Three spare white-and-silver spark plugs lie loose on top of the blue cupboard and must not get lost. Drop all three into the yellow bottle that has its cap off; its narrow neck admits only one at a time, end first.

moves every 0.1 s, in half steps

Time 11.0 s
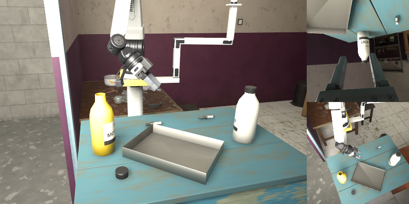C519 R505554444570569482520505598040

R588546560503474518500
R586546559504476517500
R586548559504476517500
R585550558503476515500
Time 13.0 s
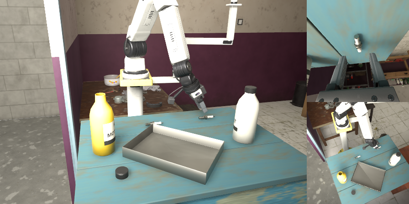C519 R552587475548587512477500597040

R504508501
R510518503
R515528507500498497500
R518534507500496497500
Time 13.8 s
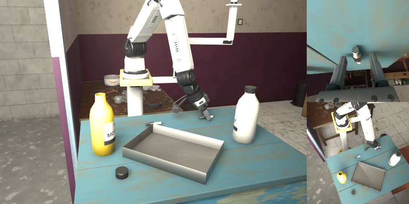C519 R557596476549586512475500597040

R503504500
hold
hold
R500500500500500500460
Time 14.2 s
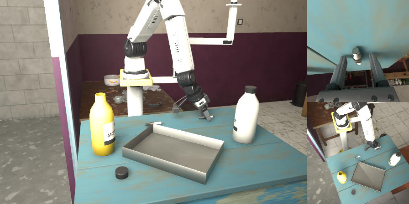C519 R557596476549586512475500597038

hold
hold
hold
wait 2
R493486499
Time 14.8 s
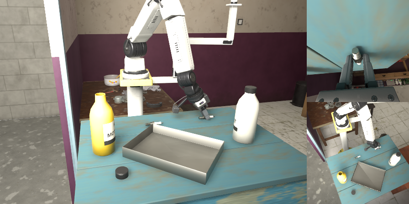C519 R557596476549586512475500597017

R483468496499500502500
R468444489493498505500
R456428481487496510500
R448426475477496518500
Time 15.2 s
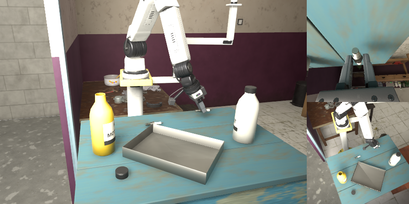C519 R551586474546588509474504596018

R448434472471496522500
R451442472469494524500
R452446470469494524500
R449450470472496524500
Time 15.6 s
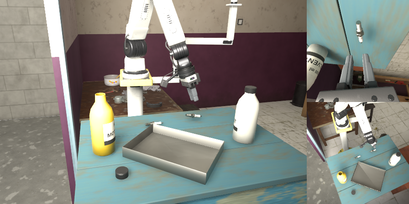C519 R541573468531595491469519593006

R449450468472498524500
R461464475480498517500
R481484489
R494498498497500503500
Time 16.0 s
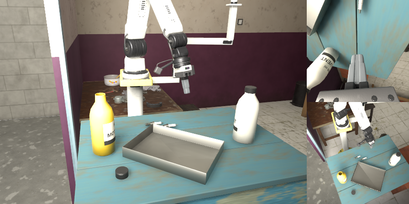C519 R533566464520596478465528589000

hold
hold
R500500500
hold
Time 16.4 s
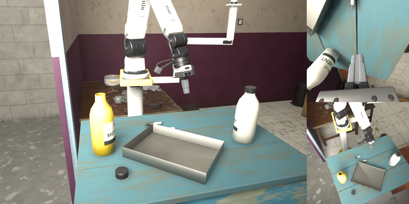C519 R533566464519596478465528589000

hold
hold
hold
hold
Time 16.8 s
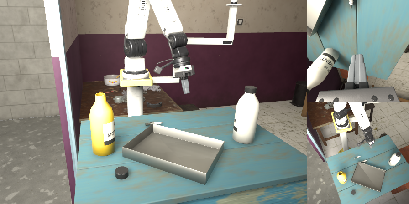C519 R533566464519596478465528589000

hold
R494500492500502503500
R489502483504506508525
R481510473504512517500
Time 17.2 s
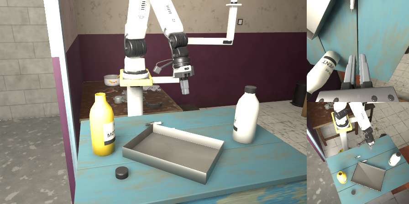C519 R531566461515597479466525591017

R477520468505516525500
R476528467508518530500
R476532467507520532500
R474534468507520532500
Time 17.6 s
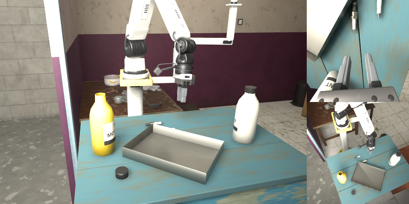C519 R526572455491598483474514596025

R475534471507520532500
R475536474507520532500
R476536475507520532500
R478536479507518529500
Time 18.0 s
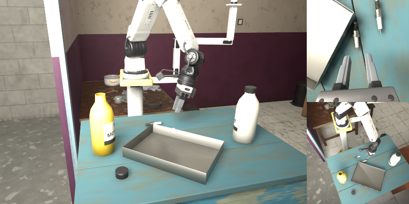C519 R521579449467594492486504599025

R482532485506514524500
R485528490504510517500
R488524493
R493516496
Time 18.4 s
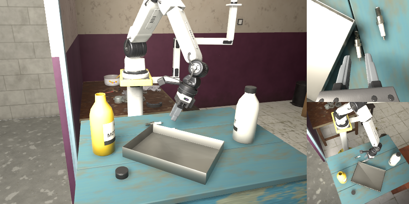C519 R518585447458591496492500600025

R498506499500500500500
R500500500
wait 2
R497510500
R492522501
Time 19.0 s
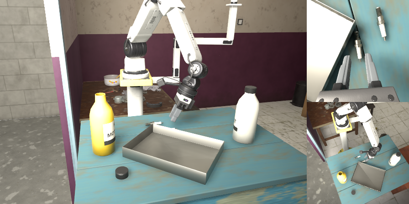C519 R518586447458591496492500600025

R487534500500498500500
R484540500500496500500
R486538498
R487532500
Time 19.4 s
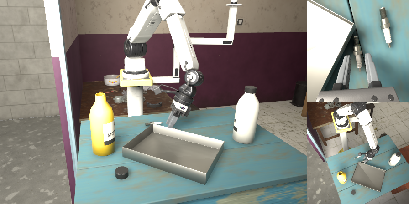C519 R515593447458591496490500600025

R490522499
R494514501
R497506500
hold
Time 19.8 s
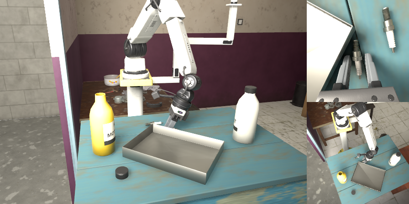C519 R513597447458591496490500600025

hold
R500500500500500500475
hold
hold
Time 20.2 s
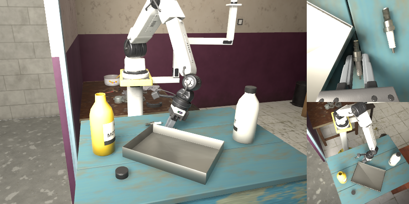C519 R513597447458591496490500600016

hold
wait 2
R506486499
R513468500
R521440500495502493500
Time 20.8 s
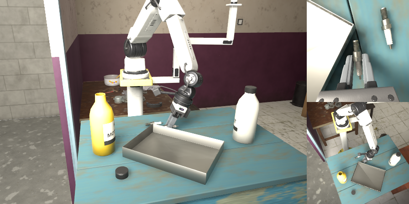C519 R515592447458591495490501600016

R528424497490504484500
R527420496485506474500
R522426492482506469500
R515428492479506466500
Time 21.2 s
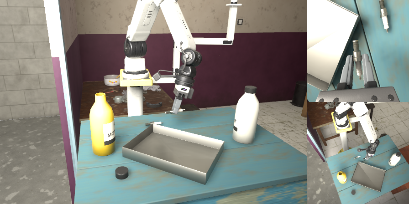C519 R520576446476596486496514599016

R512426489479506466500
R506426487480504465500
R500426484483504465500
R491426479483504465500
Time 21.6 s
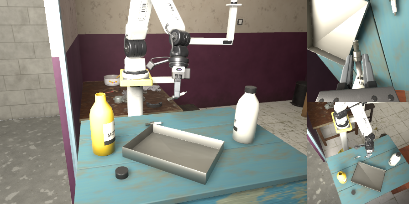C519 R521563444496597474503526596016

R484426476484502463500
R475432474485502464500
R468436473488502464500
R461444472490500465500
